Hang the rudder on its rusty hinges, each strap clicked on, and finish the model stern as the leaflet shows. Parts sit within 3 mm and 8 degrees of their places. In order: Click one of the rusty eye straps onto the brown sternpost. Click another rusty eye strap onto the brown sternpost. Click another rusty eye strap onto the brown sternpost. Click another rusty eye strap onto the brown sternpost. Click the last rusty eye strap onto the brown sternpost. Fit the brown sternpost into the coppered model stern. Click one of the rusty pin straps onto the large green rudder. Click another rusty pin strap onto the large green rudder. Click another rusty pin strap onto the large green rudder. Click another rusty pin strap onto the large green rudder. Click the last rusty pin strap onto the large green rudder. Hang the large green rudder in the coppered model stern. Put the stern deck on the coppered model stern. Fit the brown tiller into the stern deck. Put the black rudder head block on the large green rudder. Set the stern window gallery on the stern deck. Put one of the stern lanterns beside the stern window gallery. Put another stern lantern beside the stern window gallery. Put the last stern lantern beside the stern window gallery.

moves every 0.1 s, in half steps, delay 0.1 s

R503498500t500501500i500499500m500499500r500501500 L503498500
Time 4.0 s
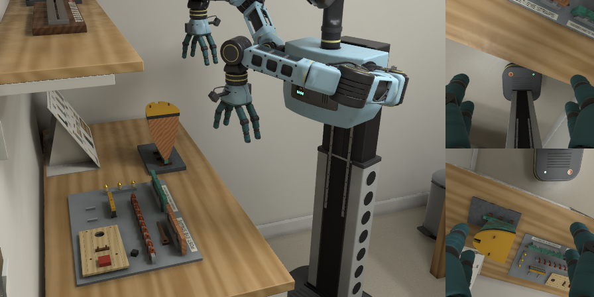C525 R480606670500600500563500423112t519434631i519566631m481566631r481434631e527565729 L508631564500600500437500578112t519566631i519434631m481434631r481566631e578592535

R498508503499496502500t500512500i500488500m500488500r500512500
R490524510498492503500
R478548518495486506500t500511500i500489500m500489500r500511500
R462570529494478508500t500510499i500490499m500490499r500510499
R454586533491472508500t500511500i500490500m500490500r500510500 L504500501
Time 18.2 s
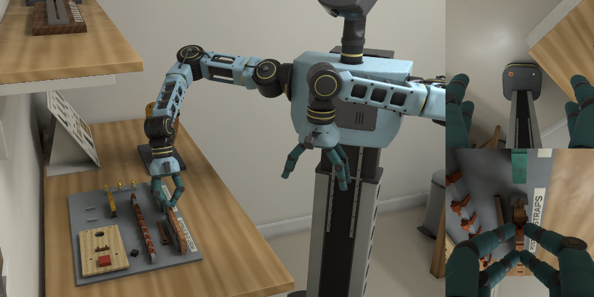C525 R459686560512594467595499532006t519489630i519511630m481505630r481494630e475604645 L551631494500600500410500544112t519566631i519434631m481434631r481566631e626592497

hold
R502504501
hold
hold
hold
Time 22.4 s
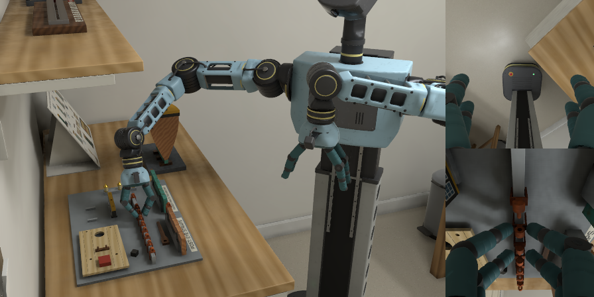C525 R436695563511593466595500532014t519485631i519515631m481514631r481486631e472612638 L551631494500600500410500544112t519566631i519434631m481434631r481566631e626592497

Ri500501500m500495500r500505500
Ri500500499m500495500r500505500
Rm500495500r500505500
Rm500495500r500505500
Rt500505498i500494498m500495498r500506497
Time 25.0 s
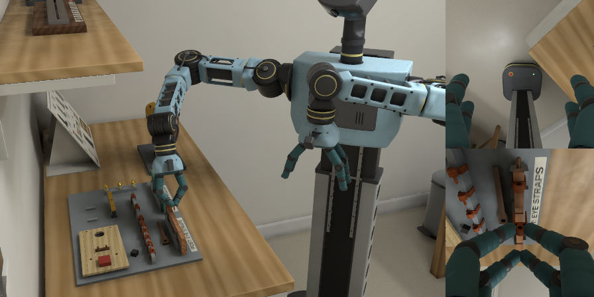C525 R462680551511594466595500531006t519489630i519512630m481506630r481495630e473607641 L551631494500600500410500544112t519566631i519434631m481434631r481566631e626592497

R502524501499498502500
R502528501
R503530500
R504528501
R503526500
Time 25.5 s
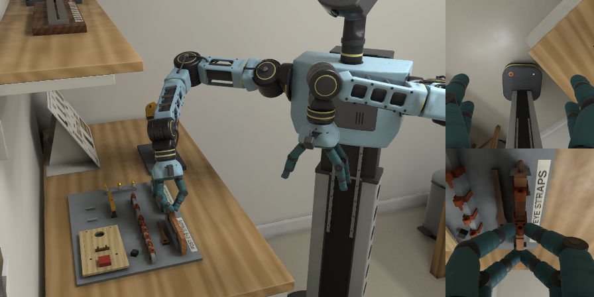C525 R462685551511593466595500533006t519489630i519512630m481506630r481495630e473608640 L551631494500600500410500544112t519566631i519434631m481434631r481566631e626592497

R502522501
R503518502
R503522502t500510496i500483492m500483491r500517491
R502522501t500512494i500481490m500480489r500520488
Rt500515493i500478489m500477487r500523486
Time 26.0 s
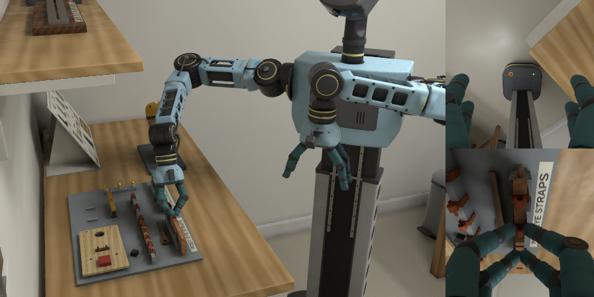C525 R462688551511593466595501533005t518489630i519511630m481506630r481495630e472610639 L551631494500600500410500544112t519566631i519434631m481434631r481566631e626592497

R502512501t500517492i500475487m500475484r500525484
R502502501t500518491i500473485m500472482r500528481
R502494501t500519491i500472484m500471481r500529480
R502486501
R502484501
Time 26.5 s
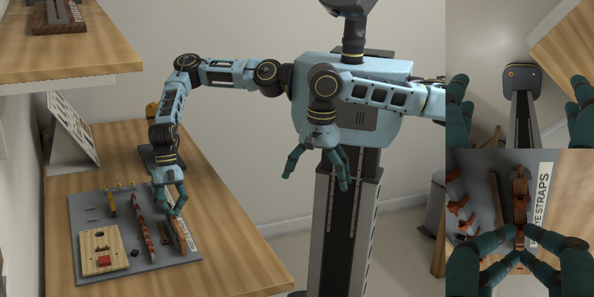C525 R462688551511594467595501532005t518490629i519511629m481505630r481495630e473610639 L551631494500600500410500544112t519566631i519434631m481434631r481566631e626592497

R503486502t500516492i500474485m500475483r500526483
Rt500513494i500477488m500478487r500522486
Rt500508497i500485493m500486493r500515492
Rt500507497i500486494m500487493r500513493
hold
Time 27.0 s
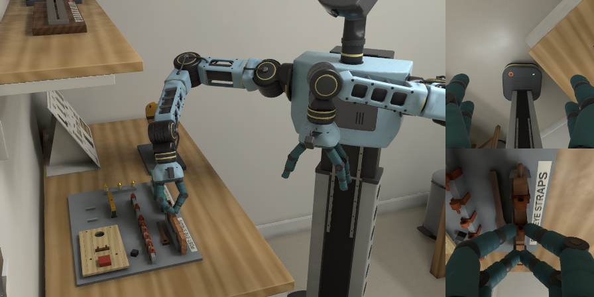C525 R462686551511593466595501532005t518490630i519512630m481505630r481495630e473609640 L551631494500600500410500544112t519566631i519434631m481434631r481566631e626592497

Rm500487493
hold
R503500500
R503506500
R502508501
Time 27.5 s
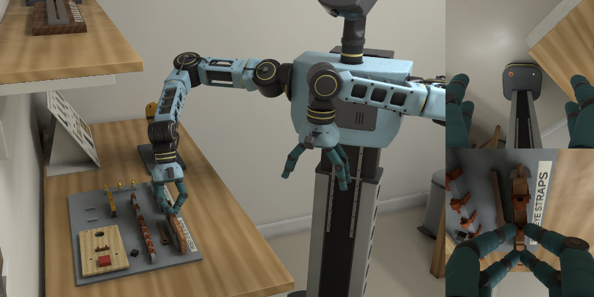C525 R462686551511593466595501533006t518490630i519512630m481506630r481495630e473609640 L551631494500600500410500544112t519566631i519434631m481434631r481566631e626592497

R503506502
hold
hold
hold
Rt500505498i500492497m500492496r500508496
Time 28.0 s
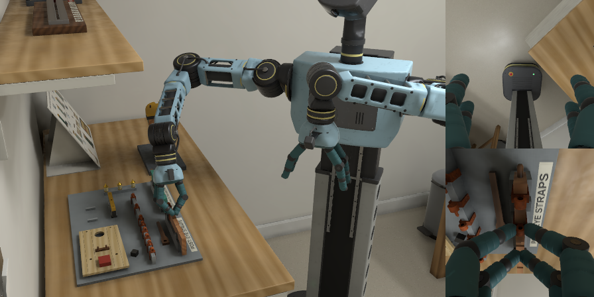C525 R462687551511593466595501533006t518490630i519512630m481506630r481495630e473609640 L551631494500600500410500544112t519566631i519434631m481434631r481566631e626592497

Rt500501500i500499500m500499500r500501500
Rt500498500i500502500m500502500r500498500
Rt500496500i500504500m500504500r500496500
Rt500492500i500508500m500511500r500489500
Rt500491500i500509500r500489500
Rt500495500i500504500m500509500
Rt500499500i500500501
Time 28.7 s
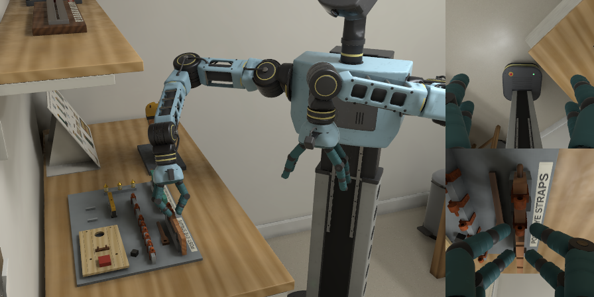C525 R462687551511593466595501533023t518481630i519520630m481516631r481484631e473609640 L551631494500600500410500544112t519566631i519434631m481434631r481566631e626592497

R502492501t500501501
R502476501
R495464496r500499500
R483458486
R462466471
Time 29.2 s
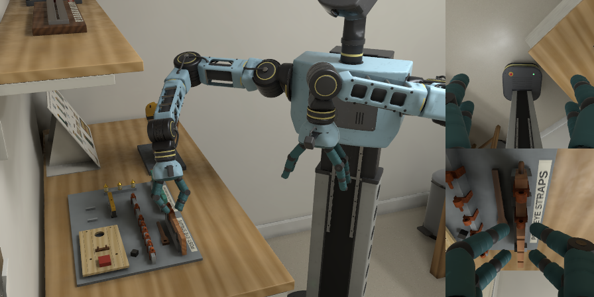C525 R461684551511593466595501532022t518481631i519519631m481519631r481481631e473608640 L551631494500600500410500544112t519566631i519434631m481434631r481566631e626592497

R437484454
R423504445
R422520444498502499500
R438530456
R462534473
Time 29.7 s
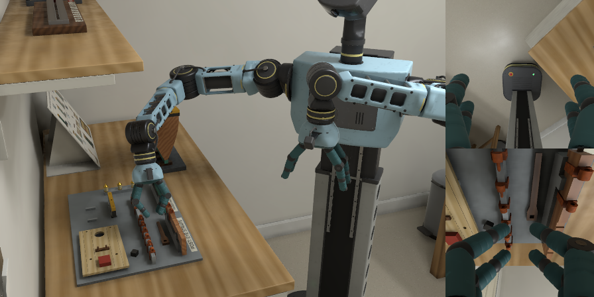C525 R448683541513593466595499533022t518481631i519519631m481519631r481481631e470616631 L551631494500600500410500544112t519566631i519434631m481434631r481566631e626592497

R484530488
R497520498
hold
hold
hold
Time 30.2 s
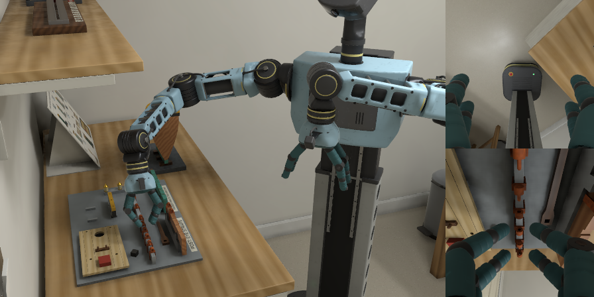C525 R444688539512593466595499532022t518481631i519519631m481519631r481481631e470621626 L551631494500600500410500544112t519566631i519434631m481434631r481566631e626592497

hold
R502514501502500501500
R502530501
R502540501
R504538501
R504526501
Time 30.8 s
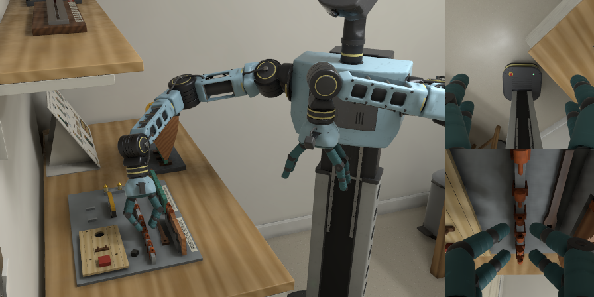C525 R444692539512593466595500532022t518481631i519519631m481519631r481481631e470623625 L551631494500600500410500544112t519566631i519434631m481434631r481566631e626592497

hold
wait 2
R502498501
hold
Rt500505500i500494500m500496500r500504500
hold
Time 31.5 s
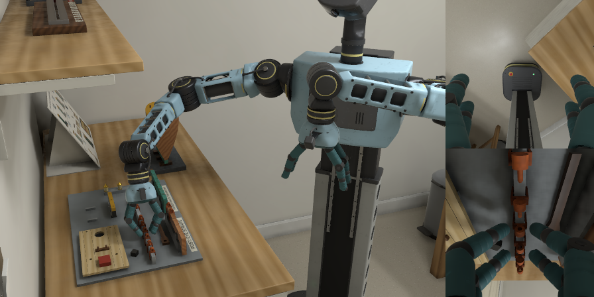C525 R444695539512593466595500532022t518481631i519519631m481519631r481481631e470624624 L551631494500600500410500544112t519566631i519434631m481434631r481566631e626592497

Rt500506500r500504501
Rt500506500i500494500m500496501r500504501
Rt500501499i500499499m500496500r500505500
Ri500499499m500496500r500506499
Rm500495500r500506499
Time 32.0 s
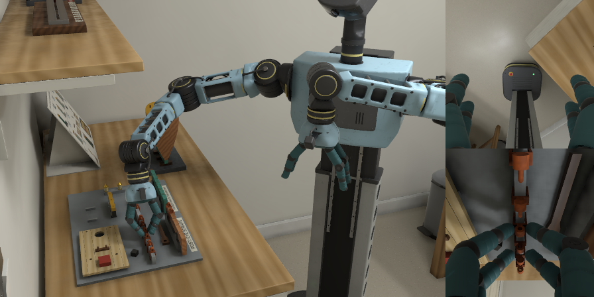C525 R444695539511593466595500532012t518486632i519515632m481514631r481486632e470624624 L551631494500600500410500544112t519566631i519434631m481434631r481566631e626592497

Rm500495500r500506500
Rt501500500
Rm500495500r500504500
Rm500499499r500501499
Rt500505498i500491497m500492497r500508496
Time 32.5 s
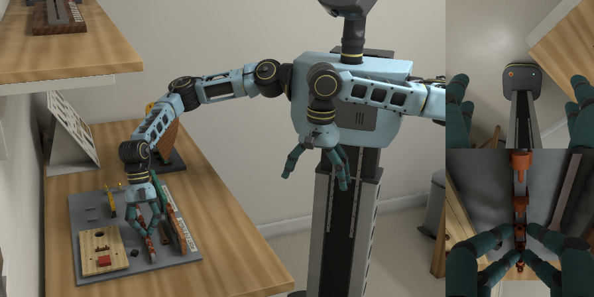C525 R444695539512593466595500532013t519485631i519515631m481508631r481493631e470624624 L551631494500600500410500544112t519566631i519434631m481434631r481566631e626592497

R503490502
R503472502t499506498m500492497r500508497
R504446501r500507497
R503420500i500494497m500492496r500508496
R524414506t500505499i500492497m500491496r500510496
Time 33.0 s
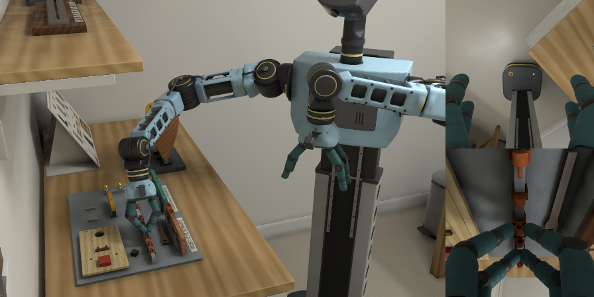C525 R444692539511593466595500532008t518488630i519511630m481506631r481494630e470622625 L551631494500600500410500544112t519566631i519434631m481434631r481566631e626592497

R559420513t500506498i500490496m500490495r500511495
R592444518t500507497i500489496m500488494r500512494
R612466522t500508496i500488495m500487493r500514493
R601490520t500509497i500487495m500486493r500515493
R575512515t500509497i500485494m500484492r500516492
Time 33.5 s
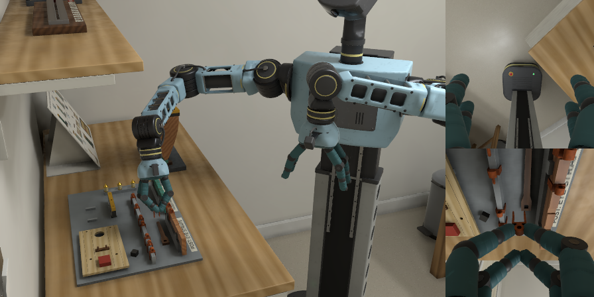C525 R456677541510593466595501532006t518489630i519511630m481506630r481495630e470615633 L551631494500600500410500544112t519566631i519434631m481434631r481566631e626592497

R542520508t500509496i500484493m500483491r500517491
Rt500511496i500482492m500482491r500518490
R509506502t500512495i500481491m500481490r500519489
Rt500508497i500486494m500486493r500514493
hold
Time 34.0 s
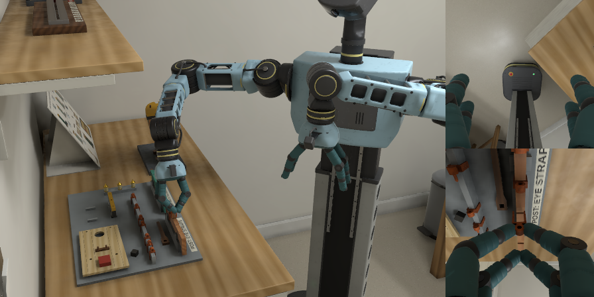C525 R465680542511593466595500532006t518489630i519511630m481506630r481495630e471613635 L551631494500600500410500544112t519566631i519434631m481434631r481566631e626592497

hold
R502502501502502497500
R502508501505502496500
R503516500
R503524500
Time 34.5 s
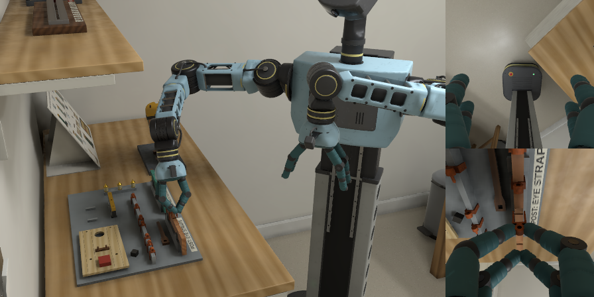C525 R465680542512594467595499531006t518489630i519511631m481506630r481495631e471613635 L551631494500600500410500544112t519566631i519434631m481434631r481566631e626592497

R504530501
R503530502
R503528502
R502524501
R502522501
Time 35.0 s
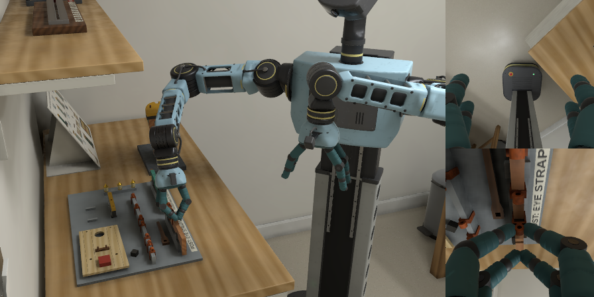C525 R465686542513594468595498531006t518489630i519511631m481506630r481495631e471616633 L551631494500600500410500544112t519566631i519434631m481434631r481566631e626592497

R503520502t500509496i500485493m500484492r500516492
R502520501t501511495i500482491m500481490r500519489
R502518501t501513494i500479489m500478487r500522487
R502510501t501515493i500476487m500475485r500525484
R502502501t500517492i500473485m500473483r500527482
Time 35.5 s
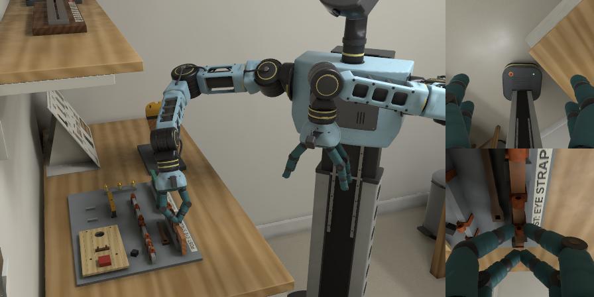C525 R465688542512594468595498531005t518489629i519510630m481506630r481495630e471617633 L551631494500600500410500544112t519566631i519434631m481434631r481566631e626592497

R502492501t500519490i500471482m500471479r500530479
R503484502m500471480
R503484502
Rt501513494i500478488m500478486r500523486
Rt501507497i500487494m500486493r500514492
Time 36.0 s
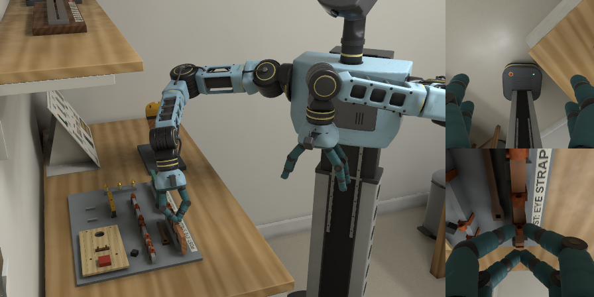C525 R465687542513594469595498531005t518489629i519510630m481505630r481496630e471616633 L550631494500600500410500544112t519566631i519434631m481434631r481566631e626592497

Rt500507498r500514493
Rm500486493
hold
hold
R502502501
